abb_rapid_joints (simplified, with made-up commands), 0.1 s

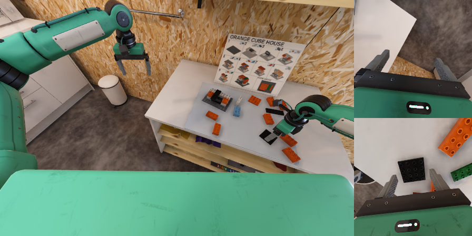R joints 71 90 -88 122 -99 76 -5, 400 -472 44, 0 1 -100, 61 -79 -1, 78. L joints 96 39 -86 94 96 -98 55, 620 198 235, 0 0 -100, 0 100 0, 110. Torso joints 553. Base. Camera 126 0 573, 57 1 -82, 1 -100 0
T_ROB_R: MoveAbsJ [71.3,90.4,-88.2,122.1,-98.8,75.6,-4.6], v10, fine, tool0;
T_ROB_R: g_MoveTo 78.0;
T_ROB_L: MoveAbsJ [96.5,39.2,-85.6,93.5,95.5,-98.1,54.9], v10, fine, tool0;
T_ROB_L: g_MoveTo 110.0;
Set_torso [553.3];
Set_base [0.0,0.0,0.0];

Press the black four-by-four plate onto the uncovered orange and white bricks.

T_ROB_R: MoveAbsJ [71.3,90.2,-88.2,122.0,-98.8,75.7,-4.5], v10, fine, tool0;
